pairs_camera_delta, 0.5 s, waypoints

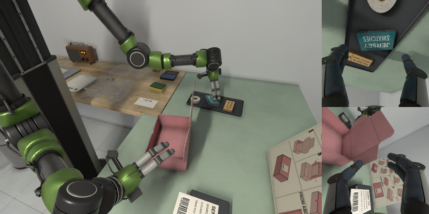R 5 132 468, 75 -38 54, 26 -59 -77, 55, tips 0 -37 146, 12 36 147, -12 35 147. L 304 -88 966, 25 80 54, 10 -58 81, 126, tips 0 72 146, 12 -71 147, -12 -71 147. Base. Camera 588, -4 -80 -59

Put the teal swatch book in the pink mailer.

R: position x=+0 y=+0 z=+0 grip=+1 thumb thumb_x=+0 thumb_y=-1 thumb_z=+0 index index_x=+0 index_y=+0 index_z=+0 middle middle_x=+0 middle_y=+0 middle_z=+0 | L: position x=+0 y=+2 z=+1 rotation rx=+1.4 ry=+5.2 rz=+5.5 grip=-19 thumb thumb_x=+0 thumb_y=-12 thumb_z=+0 index index_x=+0 index_y=+12 index_z=+0 middle middle_x=+0 middle_y=+12 middle_z=+0 | base forward=+0 left=+0 turn_left=+0.0
